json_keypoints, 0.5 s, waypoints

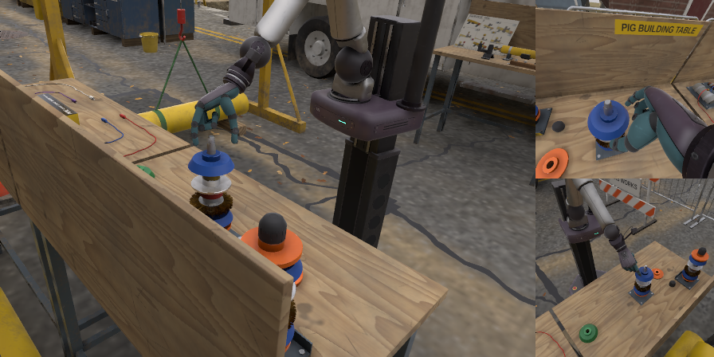R 609 137 260, 16 47 -87, 94 -33 0, 51, tips 15 2 124, 14 92 126, 6 43 69, -10 40 60, -22 40 54. Base. Camera 1011 939 653, -50 -72 -48, -84 54 6
{"arm": {"points": [589.0, 80.5, 364.3, 575.4, 148.8, 260.4, 642.0, 125.5, 260.3], "thumb": [14.6, 1.6, 124.5], "index": [14.4, 91.5, 125.6], "middle": [6.3, 42.8, 69.4], "ring": [-10.1, 39.9, 60.5], "little": [-21.9, 39.9, 54.3]}, "base": [0.0, 0.0, 0.000]}

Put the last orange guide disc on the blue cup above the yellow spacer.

{"arm": {"points": [508.6, 146.0, 360.7, 487.6, 212.2, 256.4, 557.8, 196.0, 256.9], "thumb": [14.6, 1.9, 124.5], "index": [14.8, 91.9, 125.8], "middle": [6.3, 43.4, 73.8], "ring": [-10.0, 39.9, 64.8], "little": [-20.8, 38.9, 59.1]}, "base": [-0.8, -0.2, 0.000]}
